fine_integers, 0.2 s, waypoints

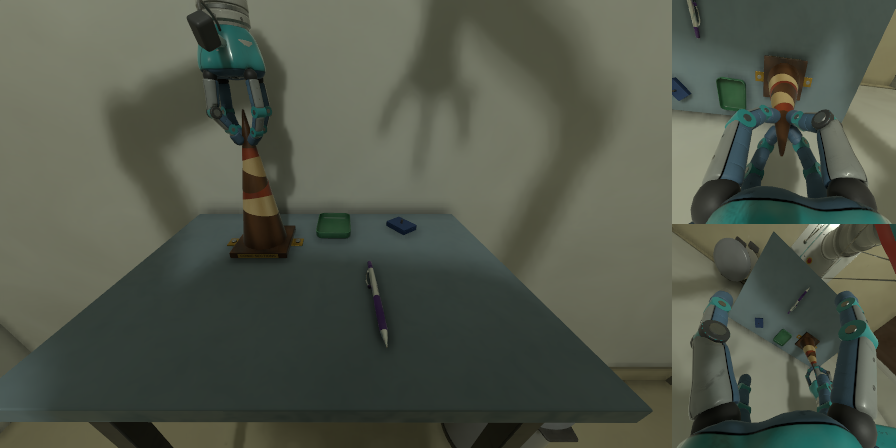R 407 -97 431, 0 0 -100, 0 100 0, 126, tips 0 -73 123, 72 0 123, 0 72 123, -72 0 123. L 513 195 195, 0 -1 -100, -86 51 0, 13, tips 0 12 123, 15 0 123, 0 -14 122, -11 0 122. Base. Camera 167 12 242, 87 11 -48, 13 -99 0
40749,-9735,43143,8,-31400,-12,12610,0,-7256,12322,7237,0,12328,0,7238,12328,-7237,0,12328,51300,19482,19531,15488,-27262,65,1271,0,1249,12256,1460,0,12274,0,-1362,12212,-1138,0,12158,0,0,0

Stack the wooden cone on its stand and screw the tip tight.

40787,-9703,43135,8,-31406,-7,12610,0,-7253,12323,7235,0,12329,0,7235,12329,-7235,0,12329,51433,19578,19590,15583,-27244,67,1548,0,1449,12256,1660,0,12274,0,-1562,12212,-1338,0,12158,4,0,0
